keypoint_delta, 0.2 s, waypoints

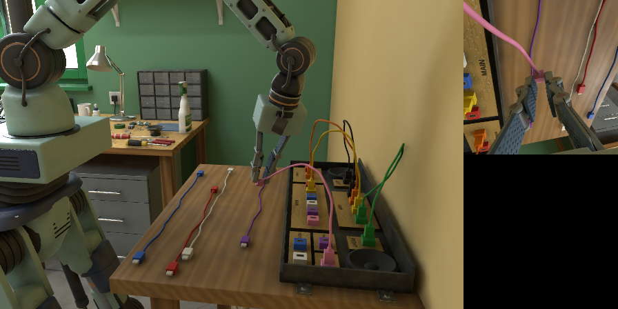R 66 297 828, -21 94 25, -97 -17 -17, 15. Base. Camera 384, 0 29 96, 100 1 0

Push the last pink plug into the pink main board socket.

R504492505492508441521512450 B500500500
